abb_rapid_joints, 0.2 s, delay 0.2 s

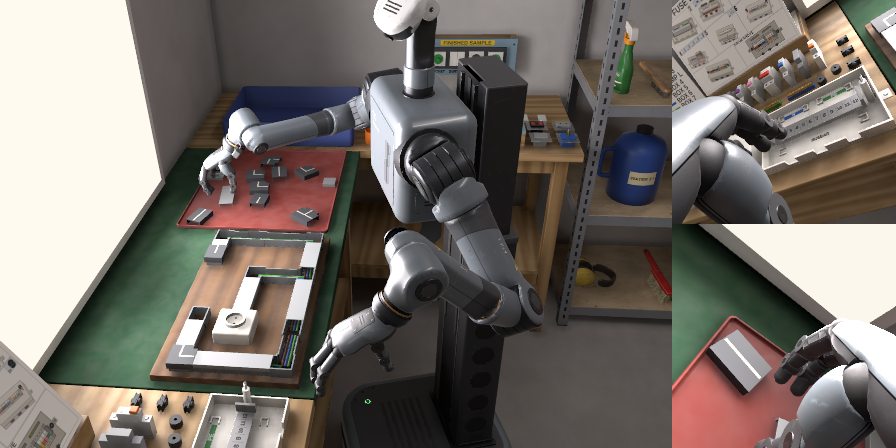R joints -7 58 -6 116 32 -70 47, 507 -424 886, -7 1 -100, 94 -34 -7, 51, tips 17 13 124, 27 80 125, 6 80 124, -13 40 66. L joints -25 29 55 140 65 -99 -9, 297 503 1025, 0 0 -100, -100 0 0, 96, tips 17 13 122, 29 -106 123, 6 -107 125, -18 -107 121. Torso joints 674. Base. Camera 438 1307 1839, -13 -83 -54, -98 17 -4
T_ROB_R: MoveAbsJ [-6.6,58.2,-6.3,116.4,31.9,-69.8,46.9], vmax, fine, tool0;
T_ROB_R: g_MoveTo 50.7;
T_ROB_R: Set_thumb [16.5,13.1,123.7];
T_ROB_R: Set_index [26.6,80.3,124.6];
T_ROB_R: Set_middle [5.6,80.3,124.5];
T_ROB_R: Set_ring [-13.1,40.3,66.4];
T_ROB_L: MoveAbsJ [-24.8,29.1,55.4,140.1,64.9,-98.6,-9.4], vmax, fine, tool0;
T_ROB_L: g_MoveTo 96.0;
T_ROB_L: Set_thumb [16.9,12.7,122.0];
T_ROB_L: Set_index [29.1,-106.0,123.5];
T_ROB_L: Set_middle [5.6,-106.9,124.6];
T_ROB_L: Set_ring [-18.0,-107.0,121.0];
Set_torso [673.6];
Set_base [0.0,0.0,0.0];

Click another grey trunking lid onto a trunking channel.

T_ROB_R: MoveAbsJ [-10.4,63.6,3.8,103.2,46.4,-62.4,32.6], vmax, fine, tool0;
T_ROB_R: g_MoveTo 50.5;
T_ROB_R: Set_thumb [16.5,13.4,123.6];
T_ROB_R: Set_index [26.6,79.5,124.5];
T_ROB_R: Set_middle [5.6,80.1,124.4];
T_ROB_R: Set_ring [-13.2,40.3,66.5];
T_ROB_L: MoveAbsJ [-24.8,29.0,55.2,140.1,64.7,-98.5,-9.5], vmax, fine, tool0;
Set_torso [674.5];
